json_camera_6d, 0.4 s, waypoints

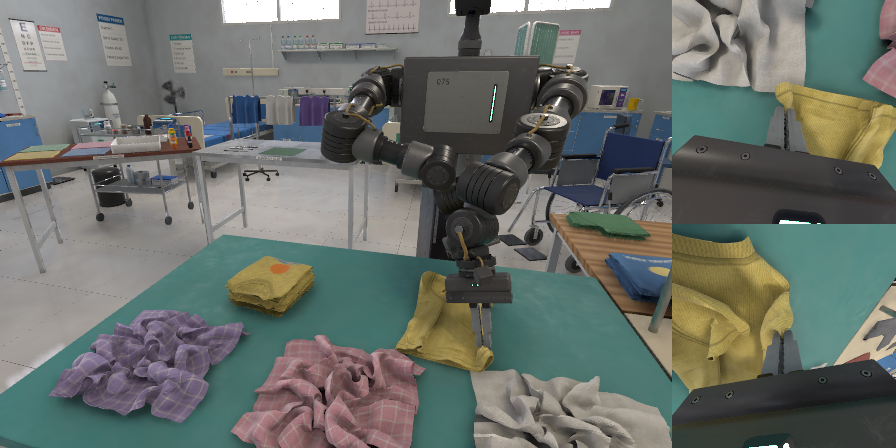R 341 128 858, 35 94 0, 94 -35 -5, 3. L 272 214 690, 10 99 1, -89 9 44, 3. Base. Camera 1277, 0 -93 -37
{"right": {"position": [0.341, 0.128, 0.858], "rotation": [0.043, -0.020, 0.999, 0.937, -0.345, -0.048], "gripper": 0.003}, "left": {"position": [0.272, 0.214, 0.690], "rotation": [-0.439, 0.052, -0.897, -0.893, 0.087, 0.442], "gripper": 0.003}, "base": [0.000, 0.000, 0.000]}

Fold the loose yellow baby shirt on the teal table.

{"right": {"position": [0.351, 0.136, 0.854], "rotation": [-0.004, -0.014, 1.000, 0.945, -0.326, -0.001], "gripper": 0.000}, "left": {"position": [0.275, 0.215, 0.691], "rotation": [-0.440, 0.053, -0.896, -0.893, 0.084, 0.443], "gripper": 0.000}, "base": [0.000, 0.000, -0.001]}
